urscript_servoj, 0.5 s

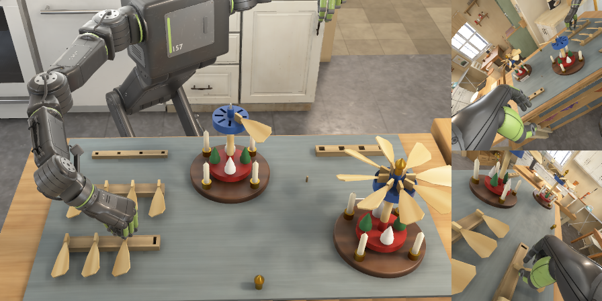R joints 90 55 -88 41 124 -82 -73, 558 -456 67, -3 2 -100, 53 85 0, 5, tips 15 33 124, 15 62 125, 6 43 74, -10 40 66, -22 39 60. L joints 109 70 -57 115 106 -97 23, 359 267 310, 0 0 -100, -87 49 0, 32, tips 15 -23 124, 24 -71 125, 6 -70 126, -10 -40 66, -21 -39 60. Torso joints 358. Base. Camera 1348 -704 1008, -63 42 -66, 55 83 0
servoj([1.5674, 0.9548, -1.5317, 0.7152, 2.1686, -1.4227, -1.2821]) # right
rq_move(243) # right
set_thumb([0.015, 0.033, 0.124]) # right
set_index([0.015, 0.062, 0.125]) # right
set_middle([0.006, 0.043, 0.074]) # right
set_ring([-0.010, 0.040, 0.066]) # right
set_little([-0.022, 0.039, 0.060]) # right
servoj([1.9043, 1.2260, -0.9967, 2.0143, 1.8583, -1.6915, 0.4031]) # left
rq_move(169) # left
set_thumb([0.015, -0.023, 0.124]) # left
set_index([0.024, -0.071, 0.125]) # left
set_middle([0.006, -0.070, 0.126]) # left
set_ring([-0.010, -0.040, 0.066]) # left
set_little([-0.021, -0.039, 0.060]) # left
set_torso([0.358])
set_base([0.000, 0.000, 0.0000])

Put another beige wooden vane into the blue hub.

servoj([1.5280, 0.9635, -1.5217, 0.7411, 2.1712, -1.3876, -1.2870]) # right
rq_move(242) # right
set_index([0.016, 0.062, 0.125]) # right
set_little([-0.021, 0.039, 0.060]) # right
set_middle([0.006, -0.071, 0.126]) # left
set_little([-0.022, -0.039, 0.059]) # left
set_base([0.000, 0.000, -0.0001])
